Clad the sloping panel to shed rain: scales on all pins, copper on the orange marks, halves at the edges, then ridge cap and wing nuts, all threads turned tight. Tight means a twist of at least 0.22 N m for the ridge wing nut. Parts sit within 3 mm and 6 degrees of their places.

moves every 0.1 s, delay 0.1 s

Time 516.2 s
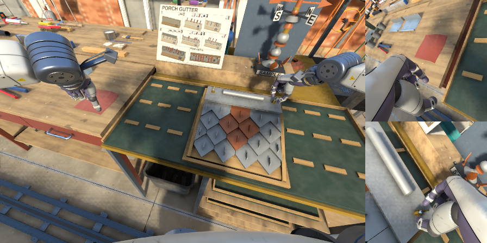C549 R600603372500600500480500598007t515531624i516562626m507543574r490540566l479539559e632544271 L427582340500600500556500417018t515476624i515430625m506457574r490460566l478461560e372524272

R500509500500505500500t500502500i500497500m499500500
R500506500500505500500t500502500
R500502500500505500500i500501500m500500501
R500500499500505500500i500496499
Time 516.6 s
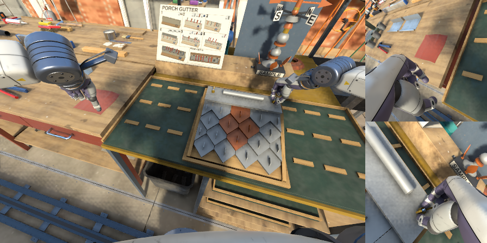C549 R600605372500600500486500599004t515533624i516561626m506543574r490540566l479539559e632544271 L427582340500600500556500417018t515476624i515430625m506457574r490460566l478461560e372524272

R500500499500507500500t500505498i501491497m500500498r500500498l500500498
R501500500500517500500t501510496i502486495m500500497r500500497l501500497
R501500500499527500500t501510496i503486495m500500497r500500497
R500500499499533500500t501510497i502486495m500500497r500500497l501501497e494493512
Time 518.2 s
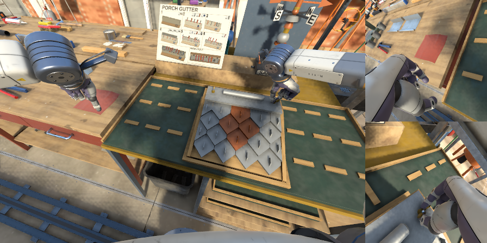C549 R600605372500600500600500510002t511534623i517558625m506544563r490542556l478542551e615537296 L427582340500600500556500417018t515476624i515430625m506457574r490460566l478461560e372524272

R500500497499534500500
R500500497499527500500t510511497i500490497r500501499
R499500496499519500500i500492498
R499500496499514500500t512509498i500493498
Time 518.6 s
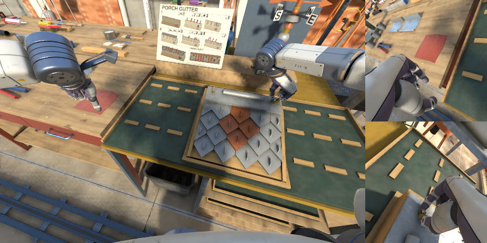C549 R600605372500600501595500470002t509534623i517557625m506545563r490542556l478542551e607539304 L427582340500600500556500417018t515476624i515430625m506457574r490460566l478461560e372524272

R500499499500499500500t511508499i500494498r500501500
Rt507507499i500493498
hold
hold
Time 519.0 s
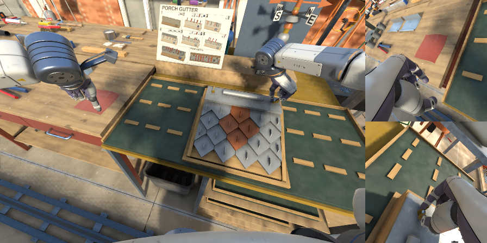C549 R600605372501600501595500469003t509533624i517557625m506545563r490543556l478542551e606539305 L427582340500600500556500417018t515476624i515430625m506457574r490460566l478461560e372524272

hold
R499500499500480501500t506507499i500494498
R499499499500462501500t502503500i500497499
R499498499500458500500t499499500i501500500
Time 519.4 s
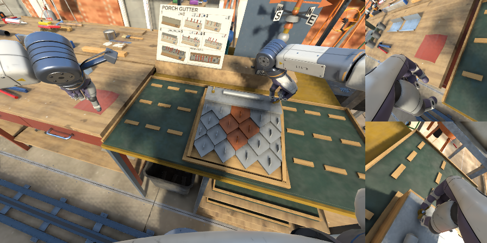C549 R600605372500600501600500493003t511533624i517557626m506545563r490543556l478542551e611538301 L427582340500600500556500417018t515476624i515430625m506457574r490460566l478461560e372524272

R499497499500468500500t497497500i500502500
R499491500500482500500t498494500i500504500
R497483500500492500500t502490500i499513499m500500502r500498503l500499501
R487473496501492500500t504493500i498511499m500499507r500497504l501498505
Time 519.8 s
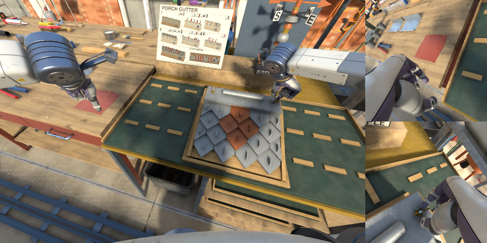C549 R600603372500600501597500523008t509529624i517561626m506545563r490543556l478542551e616537296 L427582340500600500556500417018t515476624i515430625m506457574r490460566l478461560e372524272

R476467489500487500500t505496500i499507500m500500506r500498507l500499504
R463471481500480500500i499502500m500500506l500499503e505485489
R453479477500476500500t502500500m500500505r500500504l500500502
R448485475500473500500m500500502
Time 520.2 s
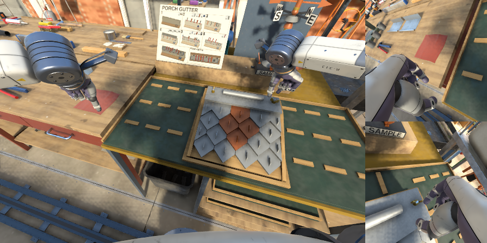C549 R589591367500600501590500543018t514524624i515570625m506544571r490540563l478540556e618533292 L427582340500600500556500417018t515476624i515430625m506457574r490460566l478461560e372524272

R448486476499473500500m500500502r500500502l501500502
R448487476499473501500m500500502r500500502
R447486476499472501500l500500502
R448486476499472500500
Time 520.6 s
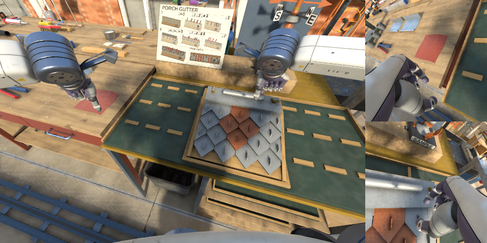C549 R567586357500600500568500573018t514524624i515570625m507544574r490540566l479539558e619529290 L427582340500600500556500417018t515476624i515430625m506457574r490460566l478461560e372524272

R452487477499475500500l500500501e493488504
R468492485500484501500
R487497494500493501500
hold
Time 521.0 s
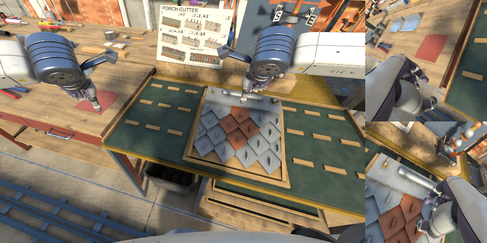C549 R551581349500600500544500590018t514524624i515570625m507544574r490540566l478539559e616526291 L427582340500600500556500417018t515476624i515430625m506457574r490460566l478461560e373524272

hold
hold
hold
hold
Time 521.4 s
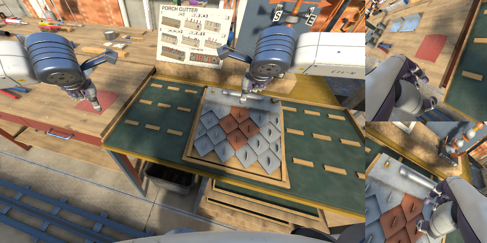C549 R551582349499600500543500590018t514524624i515570625m507544574r490540566l478539559e616526291 L427582340500600500556500417018t515476624i515430625m506457574r490460566l478461560e372524272

R500500501
R500500501
hold
hold
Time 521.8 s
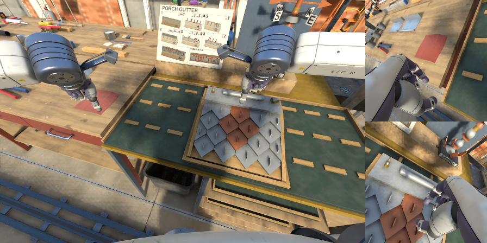C549 R551582350499600500544500590018t514524624i515570625m507544574r490540566l478539559e616526291 L427582340500600500556500417018t515476624i515430625m506457574r490460566l478461560e372524272

hold
hold
hold
hold
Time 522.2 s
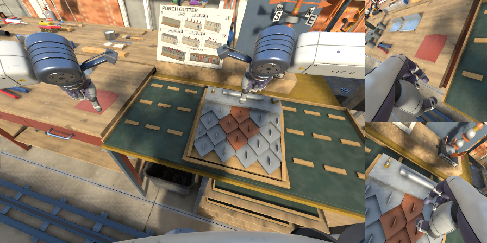C549 R551582350499600500544500590018t514524624i515570625m507544574r490540566l478539559e616526291 L427582340500600500556500417018t515476624i515430625m506457574r490460566l478461560e372524272

hold
hold
hold
hold
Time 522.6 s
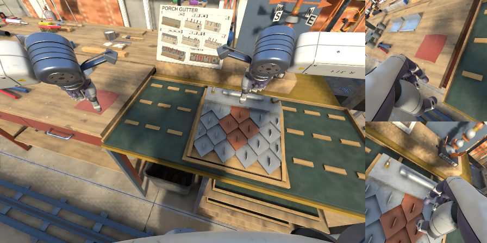C549 R551582350499600500544500590018t514524624i515570625m507544574r490540566l478539559e616526291 L427582340500600500556500417018t515476624i515430625m506457574r490460566l478461560e372524272

done
